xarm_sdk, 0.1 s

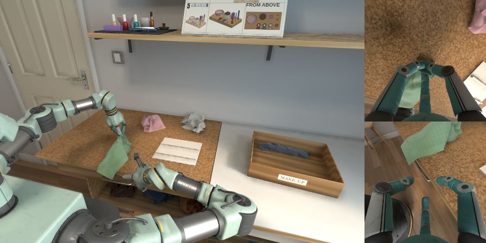R 452 -47 23, 40 71 -57, 61 -68 -41, 55, tips 0 -35 147, 31 18 147, -31 18 147. L 701 151 69, 23 -6 -97, 89 -40 24, 0, tips 0 6 147, 6 -3 148, -9 -6 149. Base. Camera -141 -421 666, 85 22 -47, 25 -97 1
right.set_servo_cartesian([452.4, -47.4, 23.2, -144.7, -45.2, 15.5])
right.set_gripper_position(328)
right.move_thumb(0.0, -35.3, 146.9)
right.move_index(30.8, 17.8, 146.6)
right.move_middle(-30.5, 17.9, 146.8)
left.set_servo_cartesian([700.7, 151.1, 69.2, 166.3, -2.3, 66.5])
left.set_gripper_position(0)
left.move_thumb(0.0, 5.8, 147.3)
left.move_index(6.0, -2.9, 147.6)
left.move_middle(-9.5, -6.0, 148.7)
base.move(0.0, 0.0, 0.0)

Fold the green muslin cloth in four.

right.set_servo_cartesian([447.6, -32.3, 15.2, -143.1, -46.1, 11.8])
right.set_gripper_position(331)
right.move_thumb(0.0, -35.6, 147.0)
right.move_index(31.3, 17.5, 146.9)
right.move_middle(-30.8, 18.2, 146.9)
left.set_servo_cartesian([706.9, 153.1, 68.8, 166.2, -2.3, 66.5])
left.set_gripper_position(28)
left.move_thumb(0.0, -8.0, 139.7)
left.move_index(-10.2, 5.6, 136.6)
left.move_middle(9.9, 6.1, 136.2)
base.move(-0.1, 0.0, 0.0)
